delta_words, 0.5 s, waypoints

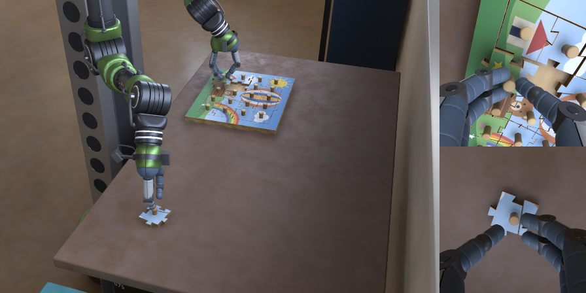R -155 792 915, 0 100 0, 5 0 100, 18, tips 0 -18 145, 12 17 147, -12 17 147. L 16 795 1542, 0 100 0, 100 0 -3, 5, tips 0 11 146, 12 -11 146, -12 -12 146. Base. Camera 852, 0 58 82, 100 0 0

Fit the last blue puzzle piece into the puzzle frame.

R right 0 tipaway 0t500500500i500499500m500500500 L down 4 near 2 tipaway 0 close 3t500498499i500501500m500501500 B500500500
